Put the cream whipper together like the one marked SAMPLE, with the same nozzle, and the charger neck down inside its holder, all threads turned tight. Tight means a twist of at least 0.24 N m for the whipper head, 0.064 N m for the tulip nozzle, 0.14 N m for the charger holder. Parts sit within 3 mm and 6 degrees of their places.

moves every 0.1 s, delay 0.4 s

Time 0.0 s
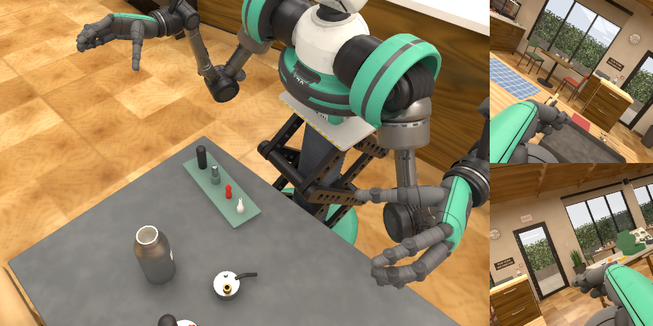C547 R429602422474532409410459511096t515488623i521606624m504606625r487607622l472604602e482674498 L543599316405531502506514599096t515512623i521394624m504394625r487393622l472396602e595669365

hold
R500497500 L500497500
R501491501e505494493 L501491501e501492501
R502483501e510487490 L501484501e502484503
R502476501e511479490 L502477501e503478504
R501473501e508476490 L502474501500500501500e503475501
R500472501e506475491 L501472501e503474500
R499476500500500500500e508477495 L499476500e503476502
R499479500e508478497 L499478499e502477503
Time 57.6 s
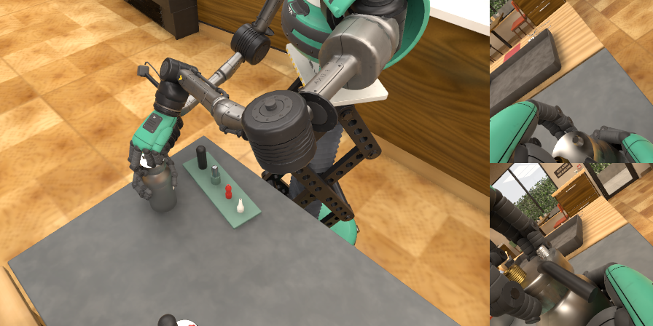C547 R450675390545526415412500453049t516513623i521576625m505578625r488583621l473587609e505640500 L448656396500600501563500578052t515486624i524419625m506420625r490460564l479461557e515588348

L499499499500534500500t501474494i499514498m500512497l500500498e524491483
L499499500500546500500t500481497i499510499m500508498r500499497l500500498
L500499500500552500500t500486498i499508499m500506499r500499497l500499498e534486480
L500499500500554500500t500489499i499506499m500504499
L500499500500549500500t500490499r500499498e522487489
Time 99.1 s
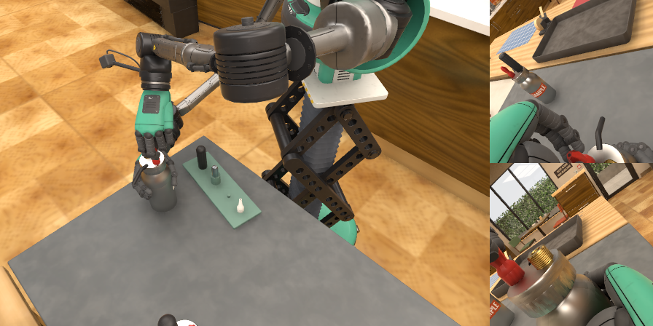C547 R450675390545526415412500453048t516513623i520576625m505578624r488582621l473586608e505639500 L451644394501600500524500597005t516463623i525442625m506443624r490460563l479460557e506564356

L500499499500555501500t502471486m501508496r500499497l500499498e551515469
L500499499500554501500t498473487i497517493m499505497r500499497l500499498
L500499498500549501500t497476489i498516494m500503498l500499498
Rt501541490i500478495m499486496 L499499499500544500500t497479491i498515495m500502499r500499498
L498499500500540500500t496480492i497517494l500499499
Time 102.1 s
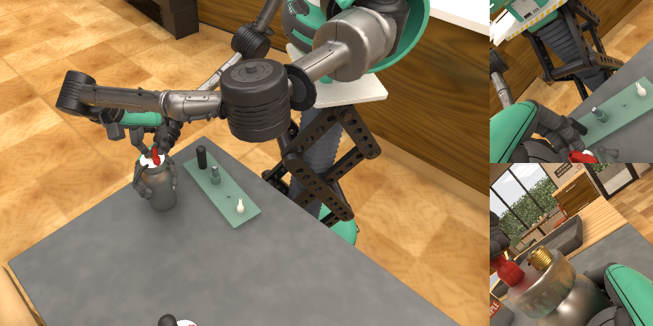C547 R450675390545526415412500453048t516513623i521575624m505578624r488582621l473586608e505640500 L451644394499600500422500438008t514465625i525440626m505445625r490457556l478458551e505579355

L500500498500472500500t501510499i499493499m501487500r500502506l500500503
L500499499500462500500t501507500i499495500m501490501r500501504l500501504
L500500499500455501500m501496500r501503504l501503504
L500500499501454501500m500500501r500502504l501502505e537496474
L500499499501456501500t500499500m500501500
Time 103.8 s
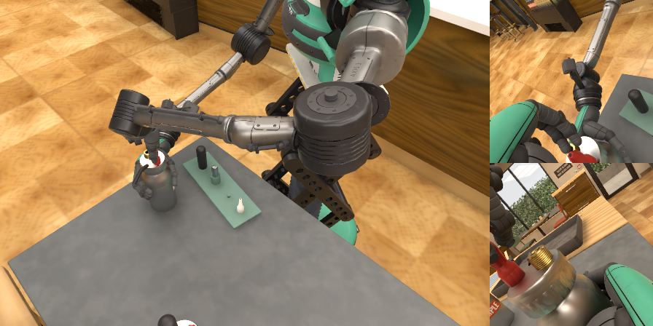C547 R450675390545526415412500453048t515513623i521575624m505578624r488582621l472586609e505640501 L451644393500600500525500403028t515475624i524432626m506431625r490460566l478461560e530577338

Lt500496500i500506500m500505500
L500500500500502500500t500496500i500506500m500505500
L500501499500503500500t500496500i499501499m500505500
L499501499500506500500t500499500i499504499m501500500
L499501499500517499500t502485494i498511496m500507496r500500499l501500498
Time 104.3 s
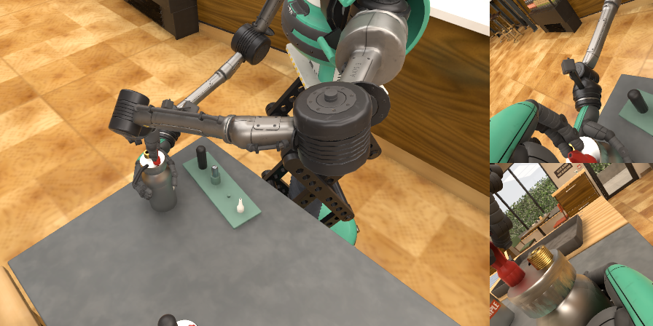C547 R450675390545526415412500453048t516513623i521575624m505578624r488582621l473587608e505640501 L451644393500600500524500403014t515468624i524440626m506439625r490460566l478461560e529577338

L500501500499530499500t503472487i496519493m499513493r500500497e475501513
L500501501499543500500t503475489i496517494m499512494l501500497
L499500501499552500500t502478491i497515494m499510495r500500497e459502527
L500501501500556499500i498516494r500500497l501500497
L500501501499557499500t500475489i497518493r500500497e460500535
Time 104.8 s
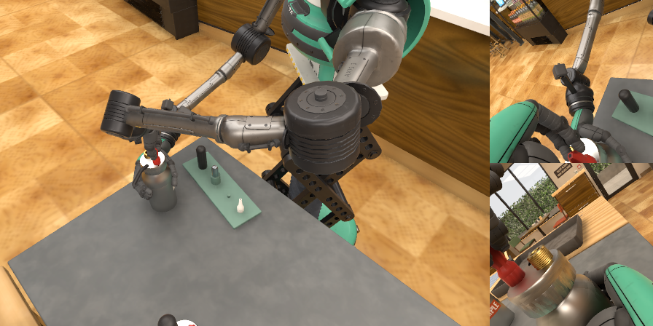C547 R450675390545526415412500453048t516513623i521575624m504578624r488582621l473587608e505640500 L451644393500600500499500400007t515464624i524442626m506443624r490460565l479461559e524578341

L501500501499555500500t499474488r500500497l501500498
L501500501499550500500t498473487i495518492m500508496r500500497l500500498
L501500500499538500500t496475488m501506497l500500498e483495520
L501500500499526500500t494476489m501504498r500499497l500499498
L501499500499513500500t492478490m501502499
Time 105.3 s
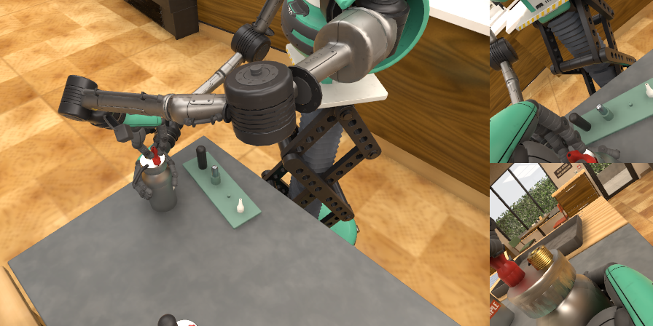C547 R450675390545526415412500453048t516513623i521575624m504578624r488582621l473587608e505640501 L451644393500600501417500445004t520463623i525442626m505447623r490460560l479461555e504578356

Lt489479491i498518493m500500499l500499499
Lt488481492i499516494m500498500r500499499l500499499
Lt487482492i499515494m501497500
Lt491488495i498512495m501498500
Lt496496499i498504499m501500500
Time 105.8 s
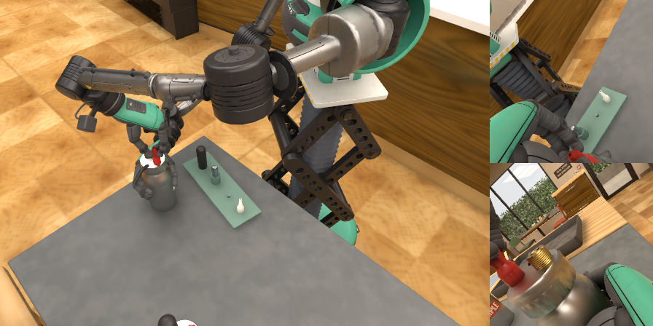C547 R450675390545526415412500453048t516513623i521575624m504578624r488582621l473587608e505640501 L451644394500600501402501482002t523462623i523441626m505450622r490459557l479460552e499577362

Lt500501500i498499500m500501500r500501500l500501501
Lt500501500i499499500m500499500
L500498499500499500500t500501500i499498500m500497500
L500492499500498500500t499502500i499498500m500496500
L501486499500496501500t498505500i499494499m500490501r500500501l501500501
L501482500500487502500t494512500i500490499m500483501r500500504l501501502
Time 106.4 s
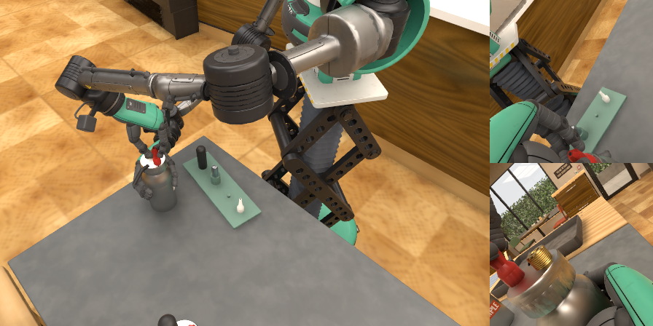C547 R450675390545526415412500453048t516513623i521575624m504578624r488582621l473587608e505640500 L451644394500600500402501482005t524464623i524439627m506449623r491459557l478460552e499577363

L500481501500476502500t493517500i500487499m500476501r500500507l501501505
L499484501500463502500t494515501i501488500m500482502
L500488503501453503500m501491502e526495472
L501491504503447504500i500497500m501498501r499500502l500500502e536496466
L501491506504445505500t499501500r499500502e543496465
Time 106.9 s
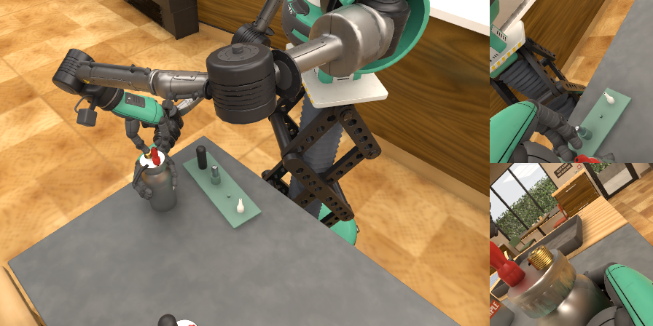C547 R450675390545526415412500453048t515513623i521575624m504578624r488582621l473587608e505640500 L451638394499600500405499470025t520473624i523431626m506435624r491460559l479461554e502575359

L500492507505444505500t499500500l500500502e548497467
L500493509506444505500e548498472
L501494510507445505500r500500501e546498477
L501495511507448506500e543497482
L502497511508455506500e534498488
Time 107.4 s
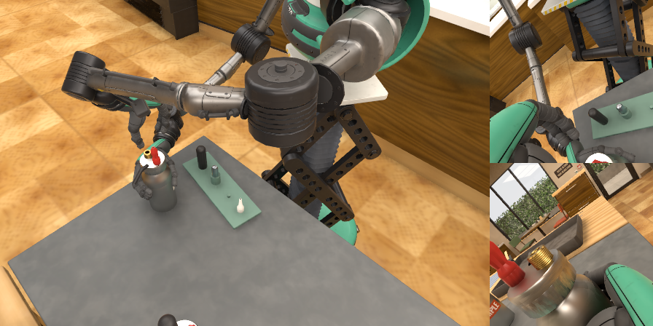C547 R450675390545526415412500453048t515513623i521575624m504578624r488582621l473587608e505640500 L451632396493600498463496407048t516485624i523422626m507422625r490460565l479461559e521573343

L502496511508462505500
L502498511507466504500
L502499512507468504500
L502499512507468504500e507513499
L503500511507468504500e502519499
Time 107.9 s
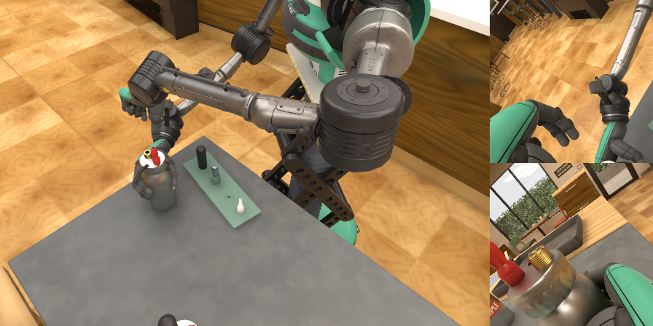C547 R450675390545526415412500453048t515513623i521575624m504578624r488582621l473587608e505639500 L452630401486599499551507414048t515485624i523422625m507422625r490460566l479461560e540571335

Rt501540490l501499500 L503501512508466505500
L504501515510462506500
L505503517512458506500
L509506519516454507500
L515510520518451508500e448526526
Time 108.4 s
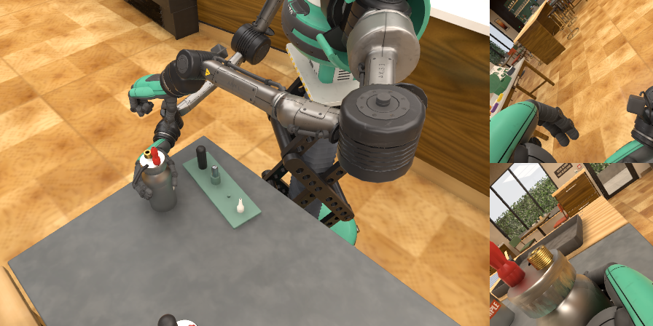C547 R450675390545526415412500453048t515513623i521575624m504578624r488582621l473587608e505639500 L453630407479598500589519459048t515485624i523422625m507422625r490460566l479461560e541577334

L524518517519451506500e449532533
L531525513518454503500e458538536
L535532504514461497500e475537529
L536536497509470490500e481513519
L534540491504480484500e488498510
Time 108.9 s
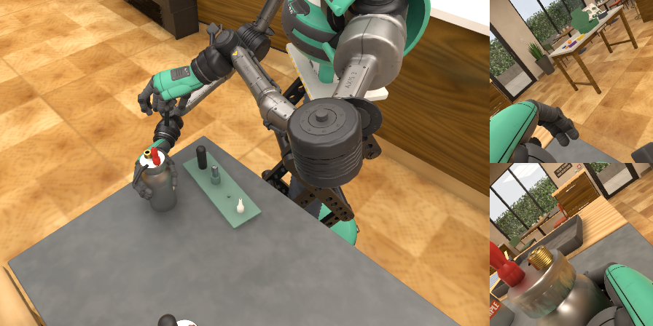C547 R450675390545526415412500453048t515513623i521575624m504578624r488582621l473587608e505639500 L458632416465594505586530541048t515485624i523422625m507422625r490460566l479461560e521589344

L529542488499487481500e496502505
L522545488498493480500e503511503
L516545491498496481500e504514503
L510536494498499485500e502511503
L505524497499500490500e500507503
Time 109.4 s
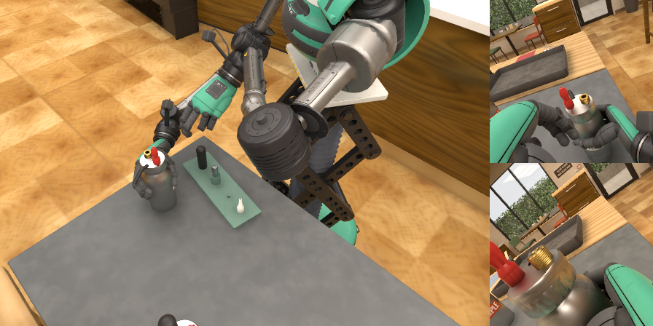C547 R450675390545526415412500453048t515513623i521575624m504578624r488582621l473587608e505639500 L476650416474596504552510585048t515485624i523422625m507422625r490460566l479461560e513597352

L501513499499500495500
L500505499
hold
hold
L500503500t500498500i500502500m500502500
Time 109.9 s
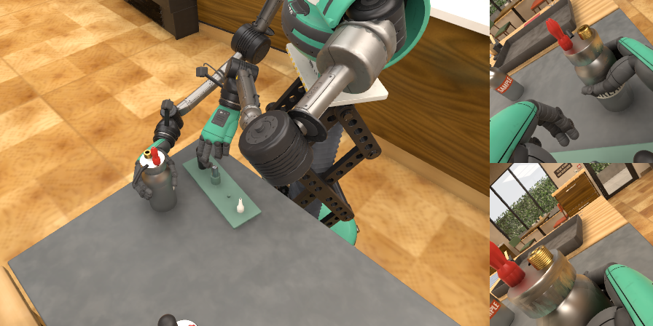C547 R450675390545526415412500453048t515513623i521575624m504578624r488582621l473587608e505640501 L483668412499600500549500587048t515485624i523422625m507422625r490460566l479461560e514602354

L500507499t500492500i500507500m500507500
L500513499t500488500i500512500m500512500
L499519499501500500500t500488500i500512500m500512500
L500522499t500489500i500513500m500512500
L500521499t500491500i500506500m500505500
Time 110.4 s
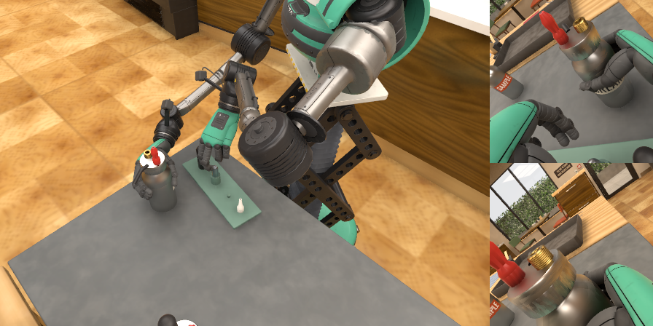C547 R450675390545526415412500453048t515513623i521575624m504578624r488582621l473587608e505640501 L483670412500600500549500587046t515484625i523423626m507423625r490460566l479461560e514603354

Ri500479496l499498500 L500515499t500496500i500505500m500505500
L500509500m500501500
L500504500t501489496i499508497m499506497r500500499l500500499
Lt502477491i498513495m499511495r500500497l501500497
Rt502540490l500497501 Lt503475489i498514494m499511494
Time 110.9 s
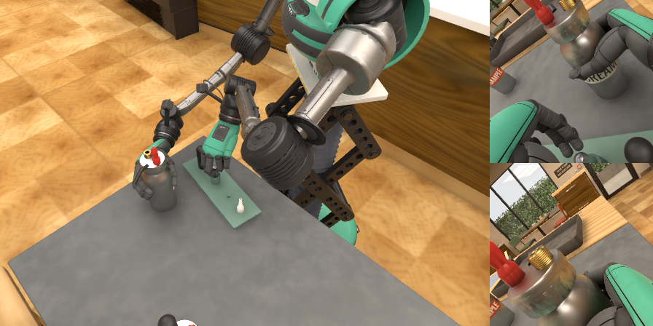C547 R450675390545526415412500453048t515513623i521575624m504578624r488582621l473587608e505640501 L483679412500600501549499587015t515468625i523438626m507438625r490460566l479461560e515607355

Lt504478491i497516494m500508497r500500497
Lt504483494i497516495m500503500r500500497l501500497
Lt504488496i497514495m500499501
Rl500499500 Lt503490497i498511497m500498501r500500497
Lt503493498i498509497m500497501r500499497l500500498
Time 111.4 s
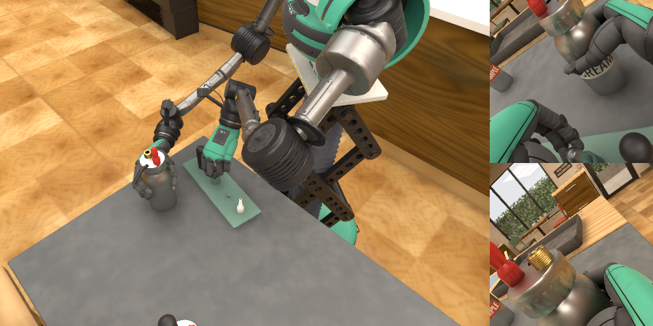C547 R450675390545526415412500453048t515513623i521575624m505578624r488582621l473586608e505640501 L483681412500600501549499587005t514463623i524439626m506447622r490460563l479461557e515607355

Lt503495499i499508498m501496502l500500498
Lt503497500i499507498r500499497l500499498
Lt503498499r500499498
L500495500t502498499i498506498m500499500r500498499l500499500e497495500
L500489500t502498499i499505498r500499501l500499501
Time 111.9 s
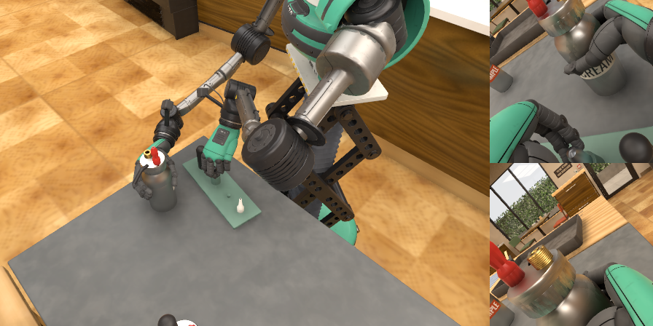C547 R450675390545526415412500453048t516513623i521575624m505578624r488582621l473587608e505640501 L483681412500600501549499587007t514464623i524439626m506445623r490460559l479461554e515607355

L499478500t502495499i499506498
L498468500500498500500t502491498i499507498m500502499
L496458499500496500500t503485496i498509497m500505498
L492452498500494500500t503483494i498511496m499506497r499499498l500499499e494482496
L485448495500493499500i497512495l500499498e488470498
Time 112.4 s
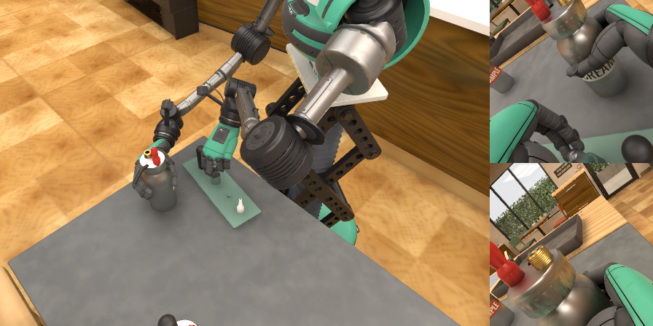C547 R450675390545526415412500453048t516513623i521575624m505578624r488582621l473587608e505640501 L483678412500600501549499587011t515468624i524440626m506442624r490458558l479460553e515605354

L478448493500491499500t503485495i498512496m500502499e485460499
L471452490500491500500t503488496m500500501e487459500
L464457487500491500500t503489497i497514496e490463502
L459464485500491499500t503490497i497512496m500500501r500499499e491463503
L454470484500491500500t503492498i497510497m500499501e489459508
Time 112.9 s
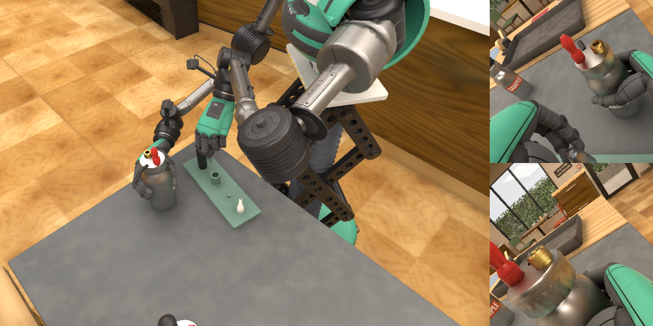C547 R450675390545526415412500453048t516513623i521575624m505578624r488582621l473587608e505640500 L478654410500600501541499591006t515464623i524439626m505447622r490457557l478458552e511592352

L453482484500491500500t503494498i498509497m501497501e489461511
L456490485500492500500t503496499i499507497m501496501e489469514
L467498488500494501500t502497499i499506498r500501501l501500501e492483511
L480503492500496501500t501497500m500498501r500501503l501501502
L491503496t502494499i499507498m500501500r500501503
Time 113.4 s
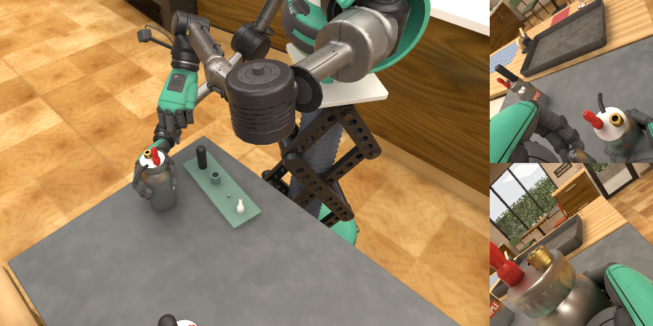C547 R450675390545526415412500453048t516513623i522575624m505578624r488582621l473587608e505640501 L458635403500600500525500597007t515465624i524439626m506446623r490457556l478458551e505572355

Lt502489497i499509497m499503499r500500501
Lt502490497i499507498r500500498l500499499
Lt502492498m500501500
Lt502495499i498506499m500499501r500500499l500500499
L500501500499500500500t502496499r500500501l501501501
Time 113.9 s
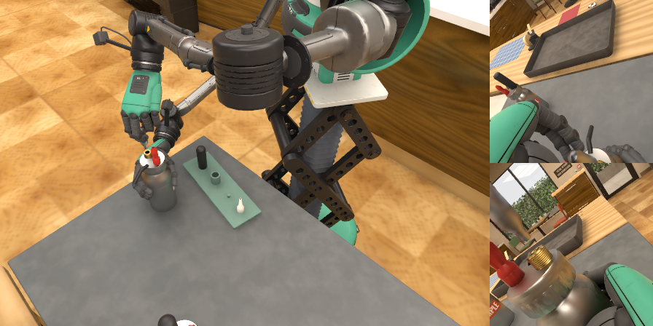C547 R450675390545526415412500453048t516513623i522575624m505578624r488582621l473587608e505640500 L446635398500600501517499599011t515467625i524440626m506443624r490458559l479459553e502568359

L501502500t502497499i499505498r500501503l501501502
L501503500498500499500t501497499i499505498m500499500r500501503l501501503
L501503499497500499500m500498500r500501503l500501503
L501504499498500499500t501497499i499503499r500501503
L501504500t501495499i499504499l500500502
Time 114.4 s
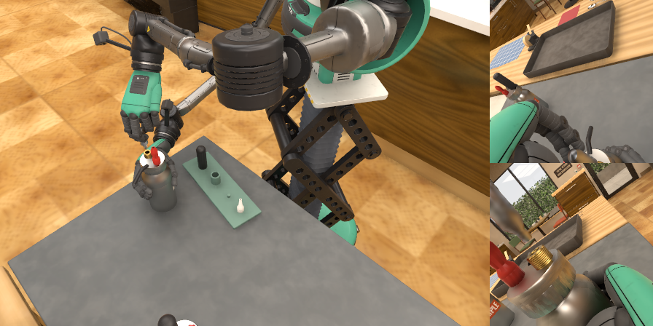C547 R450675390545526415412500453048t516513623i522575624m505578624r488582621l473587608e505640500 L446635399500600500517500598010t515467624i524440626m506444625r490458558l479459552e502568359

L500504500t502492498i499505498m500502499r500500501l501500500
L500504500t502488497i499507498m500504499r500499498l500499498
L500504500i499508498l501499498
L500504500t502490497r500500497l500499498
Lt502493499i498508498m500500499r500499497l500499498
